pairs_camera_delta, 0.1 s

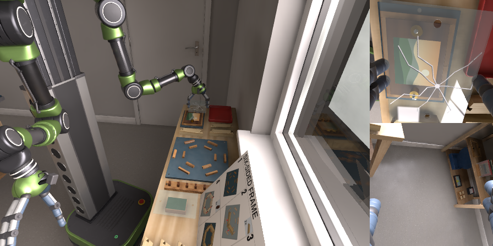R -371 272 524, 28 94 -21, -24 -14 -96, 126, tips 0 -75 146, 12 74 147, -12 74 147. L 86 -114 1346, 0 85 53, 99 7 -11, 104, tips 0 61 146, 12 -60 147, -12 -60 147. Base. Camera 722, 0 -85 -53

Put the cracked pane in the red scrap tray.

R: position x=+0 y=+0 z=+0 index index_x=+0 index_y=+0 index_z=+0 middle middle_x=+0 middle_y=+0 middle_z=+0 | L: position x=+62 y=-20 z=+11 rotation rx=+0.0 ry=-0.1 rz=+0.0 grip=-15 thumb thumb_x=+0 thumb_y=-16 thumb_z=+2 index index_x=+0 index_y=+13 index_z=+1 middle middle_x=+0 middle_y=+14 middle_z=+1 | base forward=+0 left=+0 turn_left=+0.0
